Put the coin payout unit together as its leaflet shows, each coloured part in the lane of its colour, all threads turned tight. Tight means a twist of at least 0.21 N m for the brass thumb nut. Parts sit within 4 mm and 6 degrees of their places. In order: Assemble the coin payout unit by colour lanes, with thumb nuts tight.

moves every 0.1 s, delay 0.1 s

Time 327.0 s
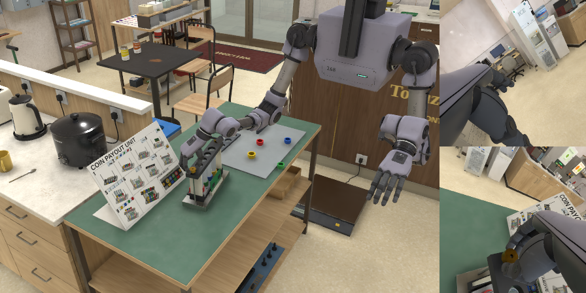C532 R464720570500600501405500468020t515529624i522564626m505563625r488543555l472540550e546691632 L610680477476594476557533575096t515512623i526395624m505394625r484394622l460398603e672696555

R499501500501554501500
R499501500501554501500
R499501500501555502500
R499500500501555502500
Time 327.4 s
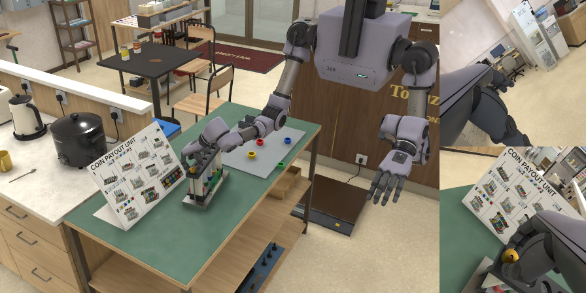C532 R464720570500600501406500534020t514528624i522563625m505563625r488543555l472540550e549688614 L610680477476594476557534575096t515512623i526395624m505394625r484394622l460398603e672696555

R499500500501555501500
R499500501500554501500t505519494
R500500501500546501500
R500500501501535501500
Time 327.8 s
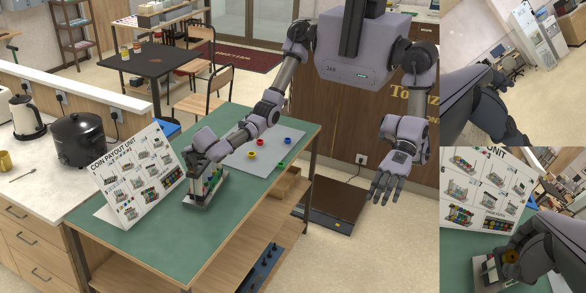C532 R464720570499600501463498593020t514528624i522563625m505563625r488543555l472540550e539676599 L610680477476594476557534575096t515512623i526395624m505394625r484394622l460398603e672696555

R500500501501521500500
hold
R499500501
hold
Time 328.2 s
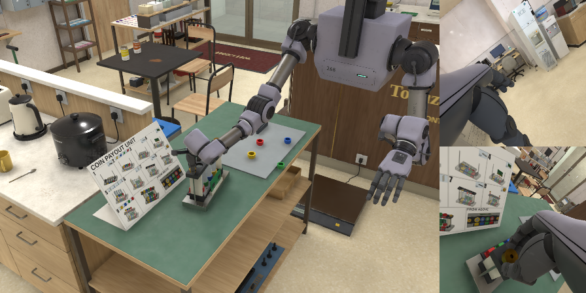C532 R464720570499600502487498599020t515529624i522563626m505563625r488543555l472540550e533667593 L610680477476594476557533575096t515512623i526395624m505394625r484394622l460398603e672696555

R499500501500501500500t503514496i499492497m500495498
R500500501499502499500t501505499i500497499m500498499
R500500501498501499500t500499500i500501500m500501500
R500500501499489499500
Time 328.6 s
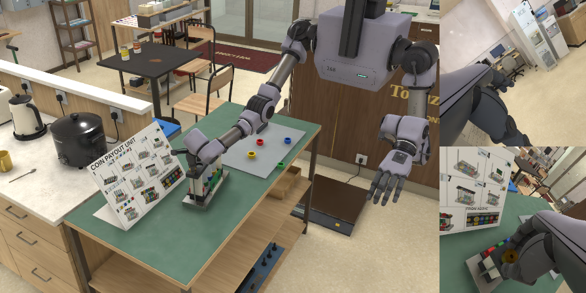C532 R464720570499600501488499599021t515528624i522564625m505564625r488543555l472540550e532667593 L610680477476594476557533575096t515512623i526395624m505394625r484394622l460398603e673696555

R500501500500474499500i500501500m500501500
R501501500500459500500t501500500i500501500m500501500
R501501500500448500500t500498500i500503500m500503500
R501501501500443500500t500494500i501507500m500507500r500499503l500499503
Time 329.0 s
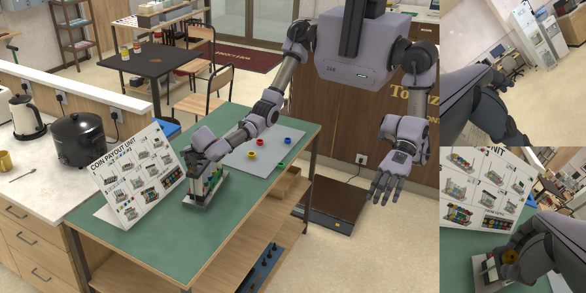C532 R464720570500600500449500586025t515526624i522566626m505565625r488543555l472540550e538675599 L609680477476594476557533575096t515512623i526395624m505394625r484394622l460398603e673696555

R500500501500442500500r500499505l500499504
R500500500499442500500t500497500r500499506l500499504
R500500500499442500500r500499506l500499505
R500499500499443500500t500501500r500499505l500499504
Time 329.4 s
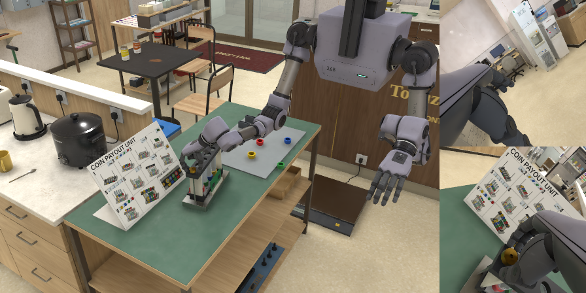C532 R464721570501600501402501521037t515521624i523572626m505572625r488541561l473539555e548688615 L610680477476594476557533575096t515512623i526395624m505394625r484394622l460398603e673696555

R499499500499443500500l500499504
R499499500499442500500r500499502
R500499500498442499500
R500499499498443499500
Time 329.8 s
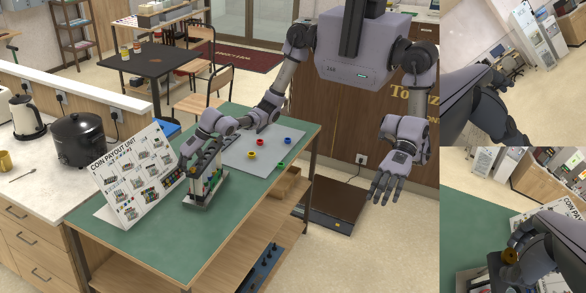C532 R464720571500600502417501444036t515522624i523573626m505572625r489540566l473538559e545691634 L610680477476594476557533575096t515512623i526395624m505394625r484394622l460398603e673696555

R500499500499442499500
R500499500499442499500
R499499500499443498500
R499499499499443498500
